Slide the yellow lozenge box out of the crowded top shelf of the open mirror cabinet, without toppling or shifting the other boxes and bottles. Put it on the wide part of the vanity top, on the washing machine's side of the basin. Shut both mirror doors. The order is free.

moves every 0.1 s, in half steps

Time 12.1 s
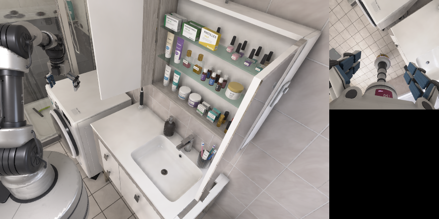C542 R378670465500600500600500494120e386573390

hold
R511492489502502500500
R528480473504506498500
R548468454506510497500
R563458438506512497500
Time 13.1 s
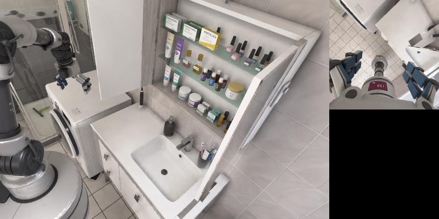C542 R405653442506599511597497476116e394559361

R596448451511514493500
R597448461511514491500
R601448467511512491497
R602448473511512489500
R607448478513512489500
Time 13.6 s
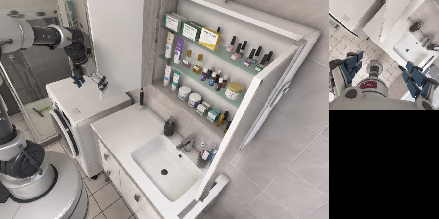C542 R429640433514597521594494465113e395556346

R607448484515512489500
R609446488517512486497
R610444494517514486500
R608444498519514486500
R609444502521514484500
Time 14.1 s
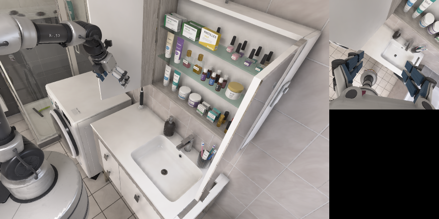C542 R456627431526591534588492454110e395556342

R607442505521514484497
R607440507523514484500
R605440509522514482500
R605440509522514482500
R605436511524514482500
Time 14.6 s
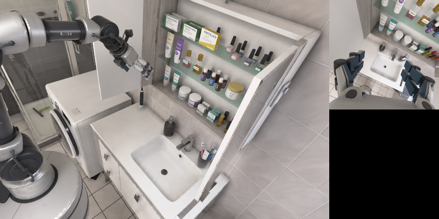C542 R482612433542579546581491442107e398556344

R606436513524514482500
R606436513526514482500
R606438513526514482500
R606436513526514480500
R606436515526514480500
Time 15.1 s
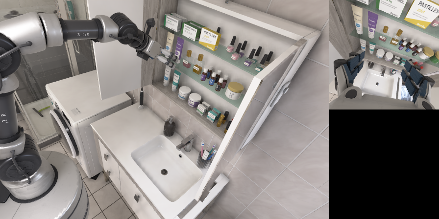C542 R508596436558560555573493432107e405558349

R602436515526514480500
R602436515528514481500
R598440513526512482500
R583448511523510484500
R565460508519510486500
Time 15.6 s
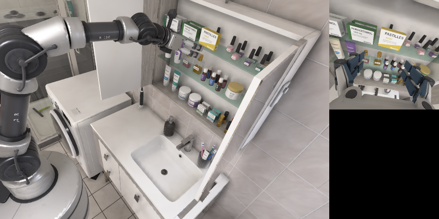C542 R531582439570539559565499424107e417561355

R539474505513506491500
R516488503
hold
hold
hold
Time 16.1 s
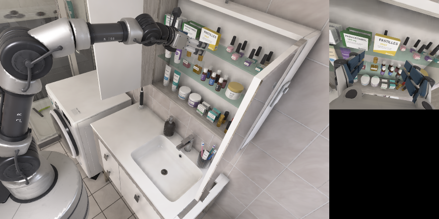C542 R534580439573534560563501423107e419562356

hold
R502500504500500498496
R517498515
R535494527500500500494
R550492538
R554492539
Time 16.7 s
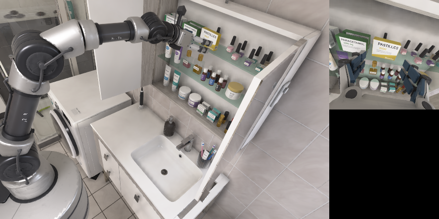C542 R540579444573535559563500423100e426565360

R547494536
R539496533
R533498529
R530500525
R519500514
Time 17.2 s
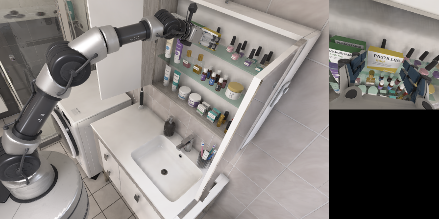C542 R550578452573535559563500423100e437575369

hold
hold
hold
hold
R502500502500500500479
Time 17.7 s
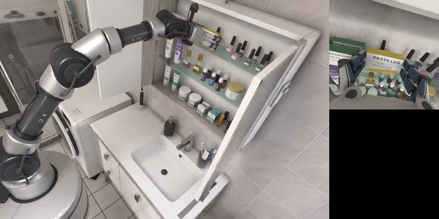C542 R551578452573534559563500423100e438576369

hold
hold
hold
hold
hold
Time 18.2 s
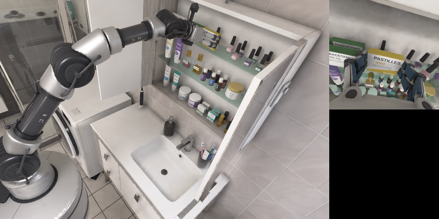C542 R551578452573534560563500423089e438576369

hold
hold
hold
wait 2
R491500493
R480496484
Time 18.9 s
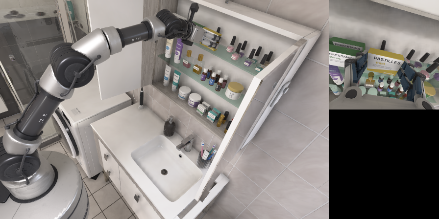C542 R551578452573534560563500423088e438575369

R465496473
R455496464
R442496455
R435504450498500504500
R432534460497502512500
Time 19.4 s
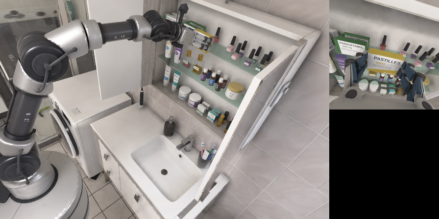C542 R539577443573534560563500423088e424565359

R436570476498502522500
R443596495497504530500
R448604505495504533500
R450606506495506535500
R451606508495506533500
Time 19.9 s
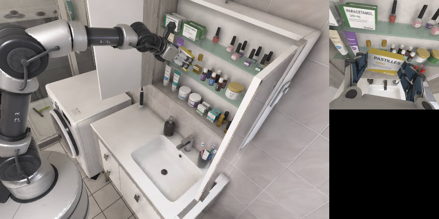C542 R524599440565552556559513420088e416561356

R453608510495506533500
R455610514495508533500
R457608516495508533500
R455606516495510531500
R455606516495510531500
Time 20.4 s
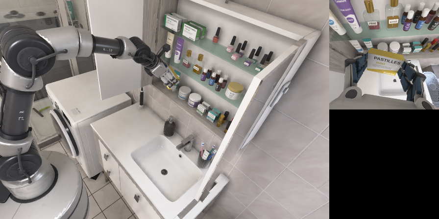C542 R513626443551570549548524415088e418563360

R455608516493510531500
R457606518493510531500
R455606518493510531500
R455606518495510529500
R453606518493512529500
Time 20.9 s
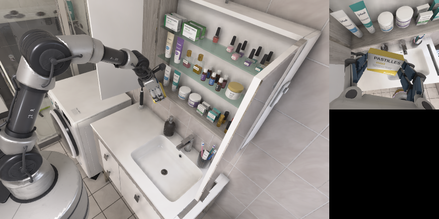C542 R501654447535585540532529410088e424568369

R455604518492512527500
R455604518492512527500
R455604518492512527500
R453604518492514527500
R454604520492514527500
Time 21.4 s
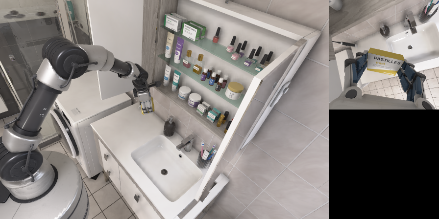C542 R490680452518593531515528405088e431577381

R454604520492514527500
R453602518492512525500
R453602518492514525500
R451602518492514525500
R452604520492514525500
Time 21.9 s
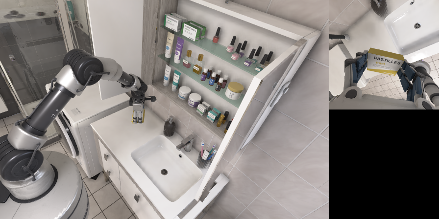C542 R478706457500598522497522402088e438592393

R452604520492514523500
R452602520492514523500
R451600518492514523500
R452600520492514521500
R452602520492514521500
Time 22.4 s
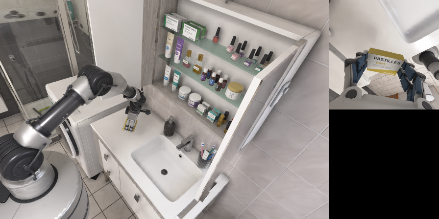C542 R466732462483597515481512402088e442613405

R450602521492514521500
R452602520494514519500
R457602518493512517500
R467598513495510512500
R477592510497508508500
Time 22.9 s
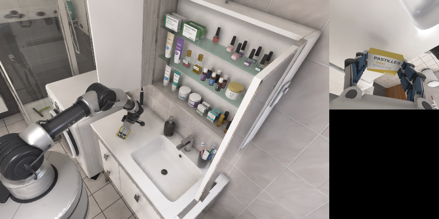C542 R455758466469594510470500405088e442640411

R488574505500504504500
R498554500
R504526500
hold
hold
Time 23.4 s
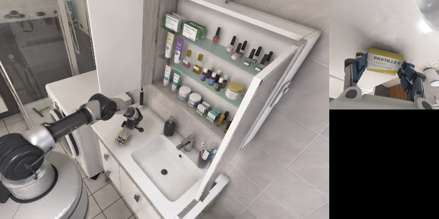C542 R453770467467594511468500405088e441652411

R500500500
hold
R500504500
R500508500
R500510500
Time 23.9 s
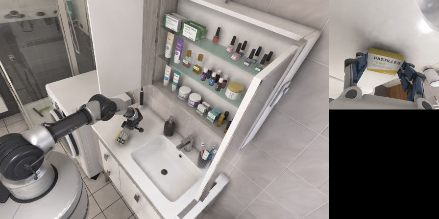C542 R453771467467594511468500405088e441653411

R500512500
R500512500
R500512500
R500500500
hold
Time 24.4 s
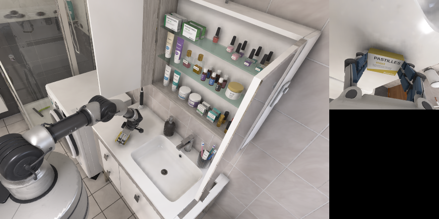C542 R453772467468594511468500405088e441654411

hold
hold
hold
hold
R500500500500500500522
hold
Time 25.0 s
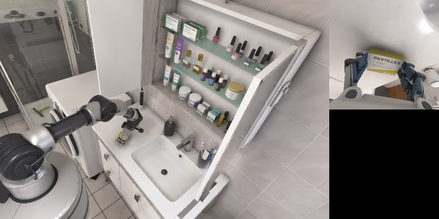C542 R453772467468594511468500405088e441654411

hold
hold
hold
hold
hold
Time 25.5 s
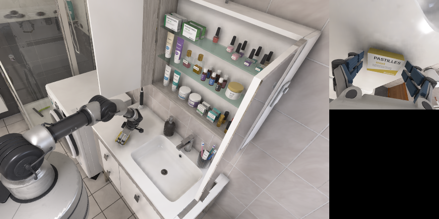C542 R453772467468594511468500405110e441654411

hold
R498474500
R498448498
R499420488498502498503
R497412466494504497504
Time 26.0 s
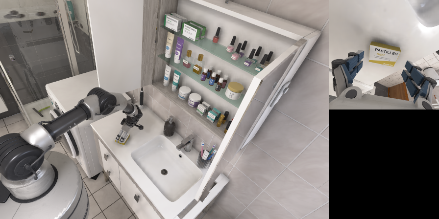C542 R453761465468594511467500405111e442644412

R495408448490506495500
R492410432487508491500
R487414425485510489500
R483418421485510487503
R477422420487510487500
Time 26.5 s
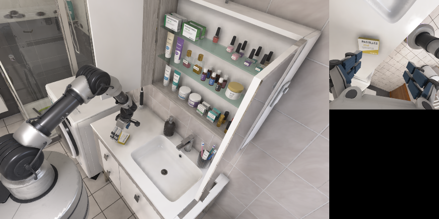C542 R450739448478597504459494409117e438613407

R471422420489510485500
R465424421489510485500
R461422425490510483503
R456422432492508483500
R448422438492508483500
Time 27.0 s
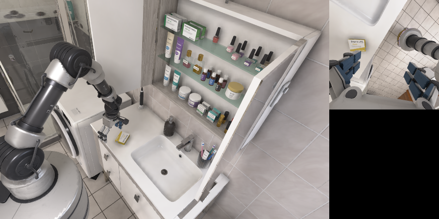C542 R441720429492600499451495413120e427587396

R437422451492506483500
R429422468492504483500
R423420487494502480500
R420422501494502478500
R419422515496502476500
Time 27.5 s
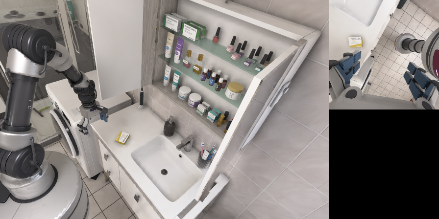C542 R423700424510599495447501415120e406570383

R424424529496500476500
R434426548500500476500
R445426563502500474500
R465426577504500474500
R483428584506500473500
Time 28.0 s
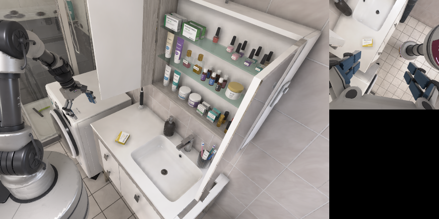C542 R409681438532595497449514415120e391565378

R509432583508502473500
R531436578508504473500
R547448556506504477500
R549462532504504482500
R535478513
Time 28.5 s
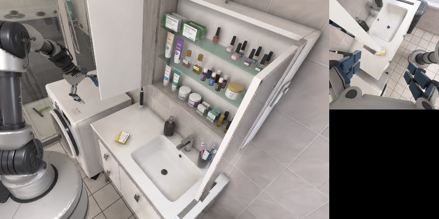C542 R418668452549587500450528418120e390568382

hold
R502498502502500498500
hold
hold
hold
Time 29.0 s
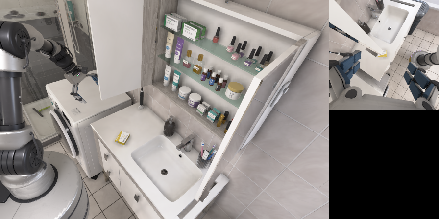C542 R418667452550587501450529418120e390568382

R519494484500502498500
R539486468502506496500
R554484451502508496500
R561486440500508496500
R566488434500508498500
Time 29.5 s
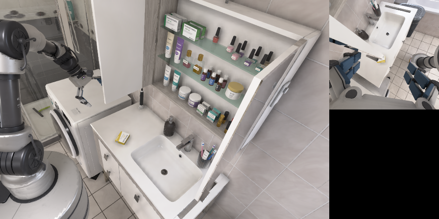C542 R429664442552586499447531421120e393564376

R570492431500508500500
R576494433498508500500
R581496437496506500500
R587496444496506500500
R590496450498506500500
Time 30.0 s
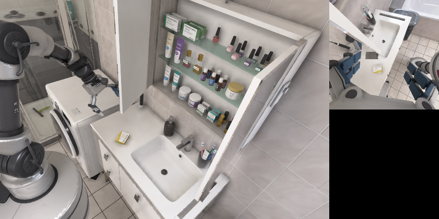C542 R450663426551586495443529423120e399561366

R597498457498504500500
R599498463
R602498473
R603496481498500498500
R605496489
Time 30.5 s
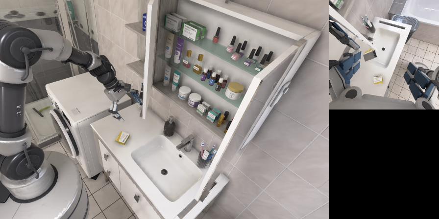C542 R475663419550586493442527423120e407561364

R604498497498498496500
R605498503500496496500
R603496509500494496500
R600496517502492496500
R592496522502492496500
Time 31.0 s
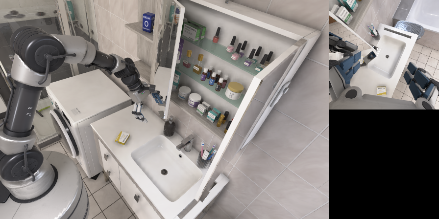C542 R501662420552585495446528421120e419566370

R583496527502492496500
R575496527502490496500
R567498526504490496500
R558498525504490496500
R550498522504492496500
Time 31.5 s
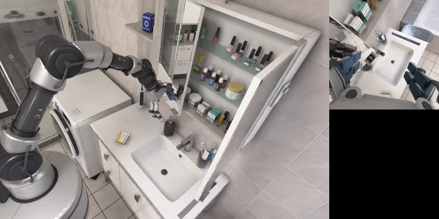C542 R518661427554584500453531417120e429573374

R546496522502492496500
R542496518502494496500
R537498515502494498500
R533498513504494498500
R529498511502494498500
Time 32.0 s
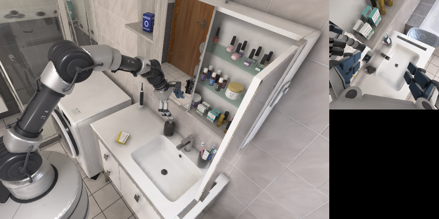C542 R528661431556583505458533415120e435577377

R519498506
hold
hold
hold
hold
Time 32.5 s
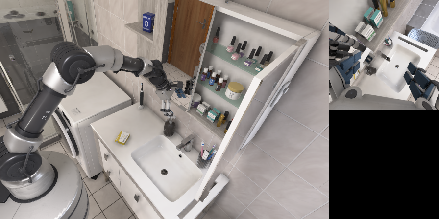C542 R529660431556583505459533415120e436578377

R513496489502494500500
R524492472504488500500
R527486441506482501500
R521482418508480501500
R509480401508480501500
